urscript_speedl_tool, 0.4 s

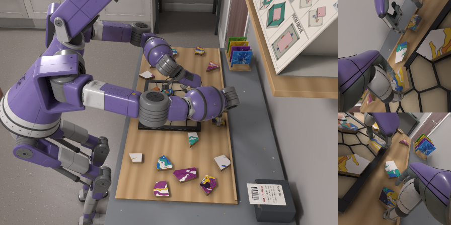R 213 944 962, 0 100 0, 12 0 99, 46, tips 15 5 125, 15 88 125, 6 44 74, -10 40 66. L 108 935 1115, 7 90 43, -99 1 14, 23, tips 15 -19 124, 15 -70 125, 6 -45 63, -10 -43 55. Base. Camera 986, 0 69 72, 100 0 0

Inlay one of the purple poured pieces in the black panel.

speedl(in_tool([0.002, 0.000, 0.029, 0.00, 0.00, 0.00]), a=5) # right
rq_move(189) # right
set_thumb([0.000, 0.031, 0.000]) # right
set_index([0.000, -0.031, 0.000]) # right
set_middle([0.000, 0.000, 0.000]) # right
set_ring([0.000, 0.000, 0.000]) # right
speedl(in_tool([0.009, -0.002, 0.018, 0.01, 0.00, -0.01]), a=5) # left
rq_move(236) # left
set_thumb([0.000, 0.000, 0.000]) # left
set_index([0.000, 0.000, 0.000]) # left
set_middle([0.000, 0.000, 0.000]) # left
set_ring([0.000, 0.000, 0.000]) # left
set_base([0.000, 0.000, 0.000])
